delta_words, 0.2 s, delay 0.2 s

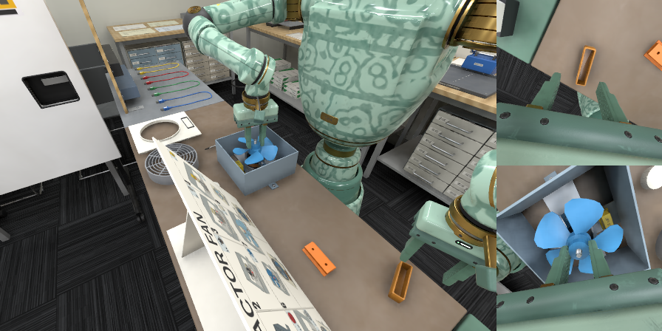R 17 397 542, 0 100 0, -96 0 -30, 29. L 313 402 180, 0 100 0, -79 0 62, 56. Base. Camera 491, -1 67 74, 100 1 0

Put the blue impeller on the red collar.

R right 0 open 33 L right 0 B500500500
